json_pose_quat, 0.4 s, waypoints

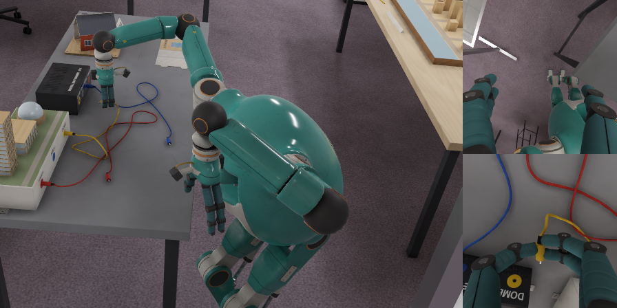R 335 -528 932, -1 1 -100, 16 99 0, 4, tips 0 -11 128, 12 9 130, -12 11 130. L 370 277 1121, 0 0 -100, 0 -100 0, 126, tips 0 75 145, 12 -74 147, -12 -74 147. Base. Camera 837 1115 1951, -44 -69 -58, -88 47 10
{"right": {"position": [0.335, -0.528, 0.932], "rotation": [0.004, -0.080, -0.997, -0.002], "gripper": 0.004, "thumb": [0.000, -0.011, 0.128], "index": [0.012, 0.009, 0.130], "middle": [-0.012, 0.011, 0.130]}, "left": {"position": [0.370, 0.277, 1.121], "rotation": [0.000, 1.000, 0.000, 0.000], "gripper": 0.126, "thumb": [0.000, 0.075, 0.145], "index": [0.012, -0.074, 0.147], "middle": [-0.012, -0.074, 0.147]}, "base": [0.000, 0.000, 0.000]}

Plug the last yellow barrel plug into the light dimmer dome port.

{"right": {"position": [0.368, -0.573, 0.916], "rotation": [0.003, -0.207, -0.978, 0.001], "gripper": 0.000, "thumb": [0.000, 0.010, 0.112], "index": [0.012, -0.009, 0.118], "middle": [-0.012, -0.008, 0.118]}}
